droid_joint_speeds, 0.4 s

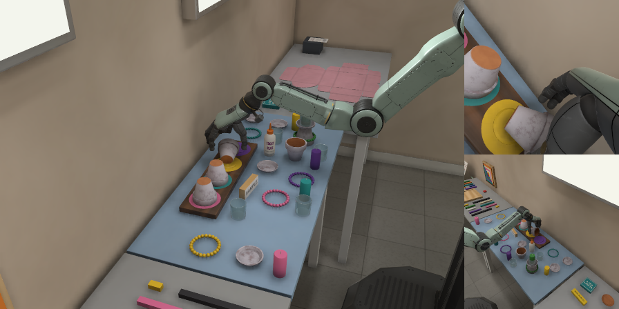R joints -10 31 77 0 -70 -13, 765 137 904, 5 -13 -99, 93 36 0, 94, tips 20 0 149, 31 113 150, 8 113 150, -14 48 79. Torso joints 681. Base. Camera 151 1353 1699, 38 -77 -52, -90 -44 -1

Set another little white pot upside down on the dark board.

[-0.46, -0.09, -0.18, -1.27, 0.27, 0.28, 0.18, 0.000, 0.000, 0.000, 0.000, 0.000, 0.000, 0.000, 0.000, 0.000, 0.000, 0.000, 0.000, 0.000, 0.000, 0.000, 0.000]
